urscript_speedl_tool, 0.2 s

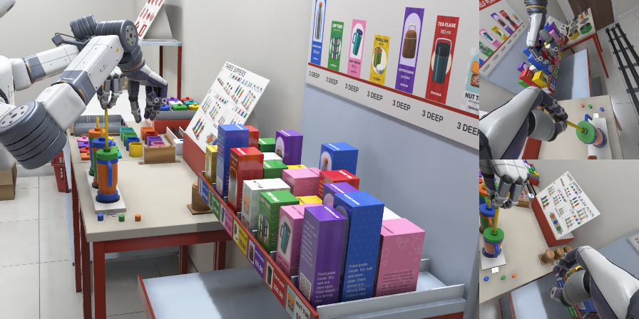R -218 308 1327, 0 100 0, 52 0 85, 24, tips 15 27 125, 24 66 125, 6 66 125, -10 40 66, -21 39 59. L -355 324 1516, 2 100 -4, -75 4 66, 0, tips 15 -39 124, 24 -52 126, 6 -53 126, -10 -41 61, -22 -40 55. Base. Camera 1471, 1 29 96, 100 -5 0

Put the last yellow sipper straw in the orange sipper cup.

speedl(in_tool([0.000, 0.000, 0.000, 0.00, 0.00, 0.00]), a=5) # right
rq_move(191) # right
set_thumb([0.000, 0.000, 0.000]) # right
set_index([0.000, 0.000, 0.000]) # right
set_middle([0.000, 0.000, 0.000]) # right
set_ring([0.000, 0.000, 0.000]) # right
set_little([0.000, 0.000, 0.000]) # right
speedl(in_tool([-0.002, 0.009, 0.145, 0.00, 0.00, 0.00]), a=5) # left
rq_move(255) # left
set_thumb([0.000, 0.000, 0.000]) # left
set_index([0.000, 0.000, 0.000]) # left
set_middle([0.000, 0.000, 0.000]) # left
set_ring([0.000, 0.000, 0.000]) # left
set_little([0.000, 0.000, 0.000]) # left
set_base([0.000, 0.000, 0.00])
